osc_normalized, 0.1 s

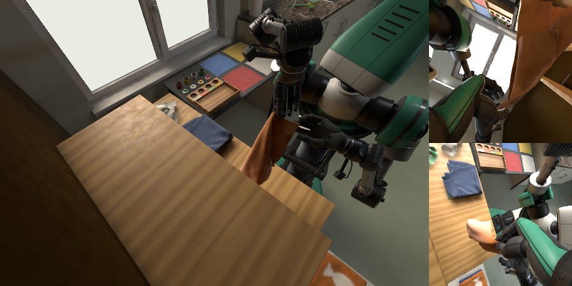R 410 -115 527, 35 34 -88, -76 -45 -47, 0, tips 16 47 123, 23 54 127, 4 48 125, -12 47 121, -28 49 109. L 387 -51 461, 67 -65 35, 61 76 25, 29, tips 15 -25 125, 21 -69 125, 4 -69 125, -12 -70 122, -28 -71 109. Base. Camera 824 19 949, -41 -41 -81, -65 76 -6

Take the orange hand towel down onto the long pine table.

[0.000, 0.000, 0.000, 0.000, 0.000, 0.000, 1.00, 0.000, 0.000, 0.000, 0.000, 0.000, 0.000, 0.000, 0.000, 0.000, 0.000, 0.000, 0.000, 0.000, 0.000, 0.000, 0.031, -0.019, 0.021, 0.000, 0.000, 0.000, 0.40, 0.000, 0.000, 0.000, 0.000, 0.000, 0.000, 0.000, 0.000, 0.000, 0.000, 0.000, 0.000, 0.000, 0.000, 0.000, 0.000, 0.000, 0.000]
